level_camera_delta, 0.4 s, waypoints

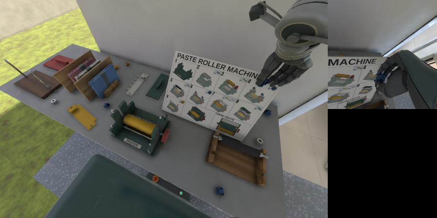R 325 265 289, 0 100 0, 89 0 46, 17, tips 15 31 124, 21 62 125, 4 64 125, -13 58 122, -27 60 110. Base. Head 25 57. Camera 547, 0 84 55, 100 0 0

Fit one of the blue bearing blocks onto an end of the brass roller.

R355537484499541501485t501509497i499493498m500498499r500500500l500501500 B500500500
